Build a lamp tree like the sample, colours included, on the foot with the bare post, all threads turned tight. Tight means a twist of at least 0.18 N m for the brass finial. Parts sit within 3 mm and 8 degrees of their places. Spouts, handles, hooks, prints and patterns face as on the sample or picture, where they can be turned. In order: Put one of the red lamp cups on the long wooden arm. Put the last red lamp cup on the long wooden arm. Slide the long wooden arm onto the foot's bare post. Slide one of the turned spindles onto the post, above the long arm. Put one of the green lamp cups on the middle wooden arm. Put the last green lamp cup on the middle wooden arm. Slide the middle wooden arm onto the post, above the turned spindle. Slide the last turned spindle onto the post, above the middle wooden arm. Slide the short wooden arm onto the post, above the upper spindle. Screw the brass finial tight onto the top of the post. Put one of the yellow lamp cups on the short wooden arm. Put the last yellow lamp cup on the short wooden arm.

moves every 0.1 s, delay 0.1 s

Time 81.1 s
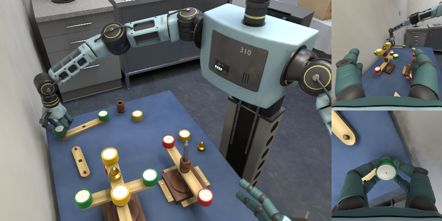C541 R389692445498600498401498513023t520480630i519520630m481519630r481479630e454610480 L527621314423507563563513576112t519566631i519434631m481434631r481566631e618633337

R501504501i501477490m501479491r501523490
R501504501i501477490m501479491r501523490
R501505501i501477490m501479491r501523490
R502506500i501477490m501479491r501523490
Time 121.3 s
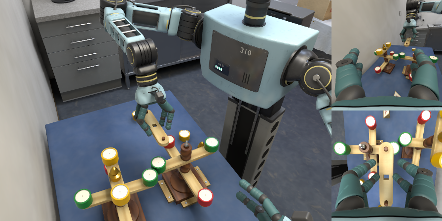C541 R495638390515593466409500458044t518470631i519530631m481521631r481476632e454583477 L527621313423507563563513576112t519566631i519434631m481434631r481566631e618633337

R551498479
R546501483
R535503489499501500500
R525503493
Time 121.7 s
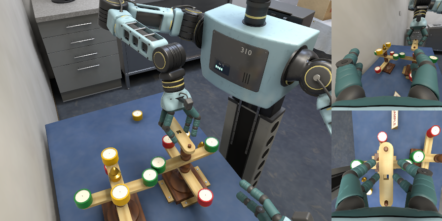C541 R512638382515593466409500459044t518470631i519530631m481521631r481476632e457580462 L527621313423507563563513576112t519566631i519434631m481434631r481566631e618633337

R513502498
hold
R501499501500500499500
R500499501
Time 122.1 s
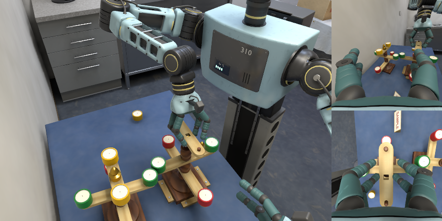C541 R515639381515593466409500460044t518470631i519530631m481521631r481476632e458579459 L527621313423507563563513576112t519566631i519434631m481434631r481566631e618633337

hold
hold
R499500501500497499500
R498500501500494498500
R498502501500494498500
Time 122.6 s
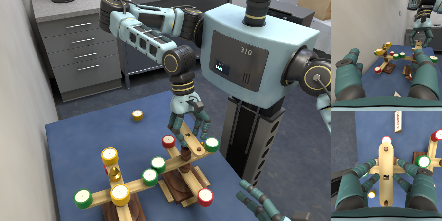C541 R515639381516593466409501458044t518470631i519530631m481521631r481476632e458580459 L527621313423507563563513576112t519566631i519434631m481434631r481566631e618633337

R499505501
R500509501
R501511501
R501512502
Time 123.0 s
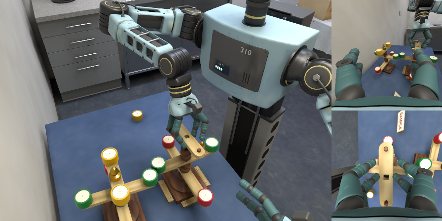C541 R515641381519592467411502454044t518470631i519530631m481521631r481476632e458582459 L527621313423507563563513576112t519566631i519434631m481434631r481566631e618633337

R500513502
R500513502
R500513502
R500510502
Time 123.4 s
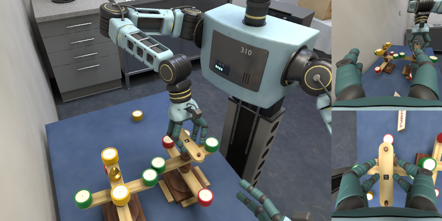C541 R515646381519592467411502454044t518470631i519530631m481521631r481476632e457584459 L527621313423507563563513576112t519566631i519434631m481434631r481566631e618633337

R500507502
hold
hold
hold
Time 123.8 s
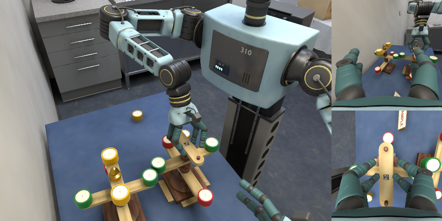C541 R515648381519592467411502454044t518470631i519530631m481521631r481476632e457585458 L527621313423507563563513576112t519566631i519434631m481434631r481566631e618633337

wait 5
R500500502m500491498r500509498
Rm500501500r500501500e501498499
Rt500498500i500502500m500502500r500498500
Rt500495500i500505500m500504500r500496500
Rt500495500i500505500m500511500r500489499
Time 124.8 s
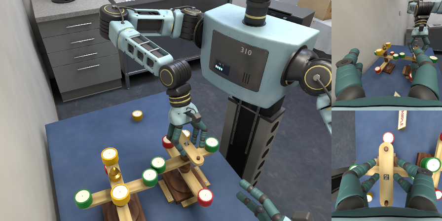C541 R515648381519592467411502454046t518469631i519531631m481523631r481474632e457585458 L527621313423507563563513576112t519566631i519434631m481434631r481566631e618633337

Rt500498500i500502500m500511500
Rm500508500r500494499
R500498502
R499495504
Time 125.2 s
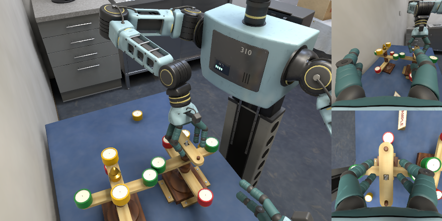C541 R515648381519592467411502454052t518466631i519534631m481533631r481465631e457585459 L527621313423507563563513576112t519566631i519434631m481434631r481566631e618633337

R497491505
R496487507
R495484507501501500500
R495483507502504500500
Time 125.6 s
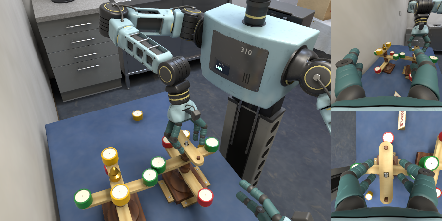C541 R514645383519592467411502454052t518466631i519534631m481533631r481466631e457583461 L527621313423507563563513576112t519566631i519434631m481434631r481566631e618633337

R495483506504509500500
R495483505506513500500
R494483504507516500500
R494483503507517501500
